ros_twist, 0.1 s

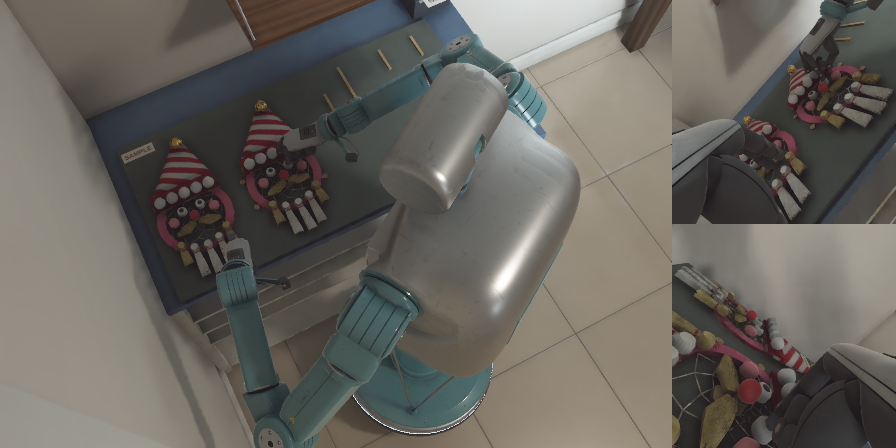R 496 -107 43, 27 23 -94, 72 60 35, 0, tips 21 44 80, 17 46 124, 6 43 74. L 376 209 163, 0 0 -100, -77 64 0, 96, tips 15 12 123, 21 -106 124, 4 -106 125. Base. Camera -78 497 1553, 23 -32 -92, -84 -55 -2

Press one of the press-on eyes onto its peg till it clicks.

right_twist: {linear: {x: 0.000, y: 0.000, z: 0.000}, angular: {x: 0.00, y: 0.00, z: 0.00}}
right_gripper: {position: 0.000}
right_thumb: {thumb_x: 0.000, thumb_y: 0.000, thumb_z: 0.000}
right_index: {index_x: 0.000, index_y: 0.000, index_z: 0.000}
right_middle: {middle_x: 0.000, middle_y: 0.000, middle_z: 0.000}
left_twist: {linear: {x: 0.000, y: 0.000, z: 0.000}, angular: {x: 0.00, y: 0.00, z: 0.00}}
left_gripper: {position: 0.096}
left_thumb: {thumb_x: 0.000, thumb_y: 0.000, thumb_z: 0.000}
left_index: {index_x: 0.000, index_y: 0.000, index_z: 0.000}
left_middle: {middle_x: 0.000, middle_y: 0.000, middle_z: 0.000}
cmd_vel: {linear: {x: 0.000, y: 0.000}, angular: {z: 0.00}}
